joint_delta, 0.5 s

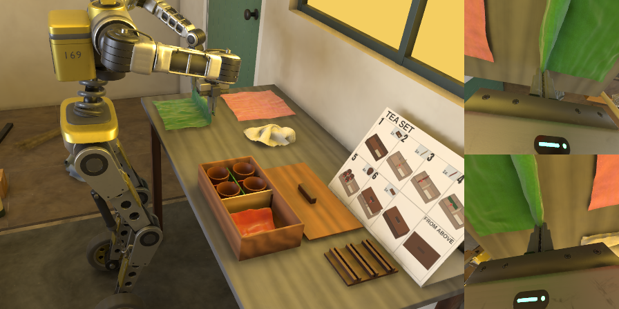R joints 77 1 -102 81 -101 77 -8, 396 66 61, 1 0 -100, 100 2 1, 2. L joints 86 62 -113 109 79 -66 -38, 388 288 60, 0 0 -100, -100 -3 0, 2. Torso joints 436. Base. Camera -58 -1337 803, 31 79 -53, 94 -32 7

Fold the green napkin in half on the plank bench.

R516516501626491525606498 L513578501624465466548498 B500500500
